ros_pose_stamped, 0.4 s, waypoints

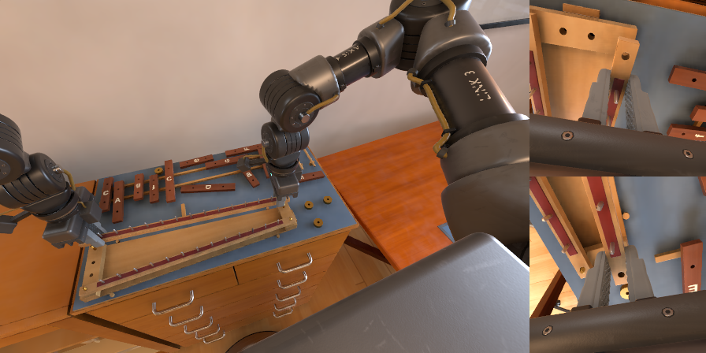R 429 -199 1025, 1 0 -100, 99 -15 1, 17. L 490 232 1026, 1 0 -100, 99 -14 1, 17. Base. Camera 120 -30 1522, 60 -25 -76, -39 -92 0
right_pose: {position: {x: 0.4287, y: -0.1988, z: 1.0254}, orientation: {x: 0.757, y: 0.654, z: 0.004, w: 0.001}}
right_gripper: {position: 0.0170}
left_pose: {position: {x: 0.4901, y: 0.2322, z: 1.0264}, orientation: {x: 0.755, y: 0.656, z: 0.002, w: 0.003}}
left_gripper: {position: 0.0170}
base: {forward: 0.0000, left: 0.0000, turn_left: 0.000}

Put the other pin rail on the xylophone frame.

right_pose: {position: {x: 0.4265, y: -0.1992, z: 1.0159}, orientation: {x: 0.756, y: 0.654, z: 0.001, w: 0.000}}
right_gripper: {position: 0.0000}
left_pose: {position: {x: 0.4892, y: 0.2322, z: 1.0168}, orientation: {x: 0.757, y: 0.653, z: 0.001, w: -0.001}}
left_gripper: {position: 0.0000}
